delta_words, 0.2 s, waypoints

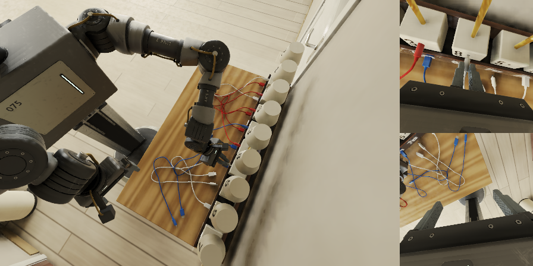R -252 518 37, 0 100 0, -67 0 -74, 110. L 76 792 150, 58 77 -28, -44 0 -90, 11. Camera 1728, -4 94 34, 100 4 0

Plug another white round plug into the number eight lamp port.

R right 0 L right 5 near 3 tipaway 0 close 11
